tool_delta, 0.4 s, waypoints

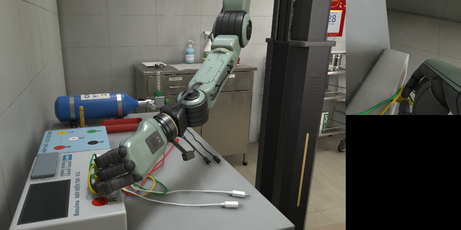R -155 301 543, -89 45 1, -2 -2 -100, 0, tips 20 44 129, 24 69 132, 8 54 75, -14 52 68. Base. Camera 385, 0 29 96, 100 0 0

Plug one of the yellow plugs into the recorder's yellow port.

R514496505501501499500t507525484i506474481m500500500r500500500 B500500500
